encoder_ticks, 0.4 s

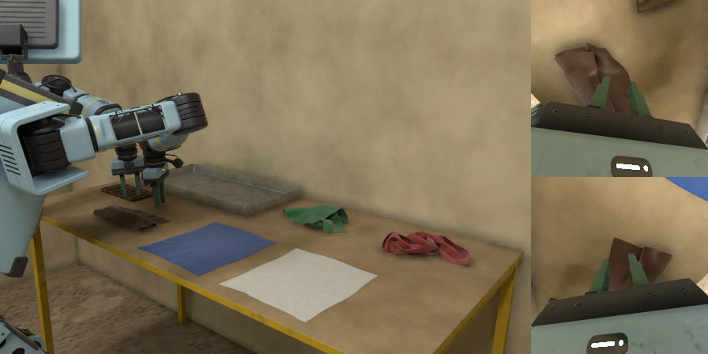R joints 128 23 -115 104 91 -69 -44, 482 -91 870, 7 -2 -100, -83 -55 -4, 32. L joints 130 18 -116 102 95 -66 -39, 479 60 871, 6 1 -100, 87 -49 5, 34. Torso joints 406. Base. Camera -471 -1357 1366, 73 63 -26, 65 -76 1
3505,2314,745,3234,3086,1265,1543,32,3524,2254,727,3206,3124,1293,1609,34,406,0,0,2048

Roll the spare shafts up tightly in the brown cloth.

3515,2330,735,3279,3006,1288,1425,38,3539,2260,713,3250,3046,1312,1519,34,406,0,0,2048
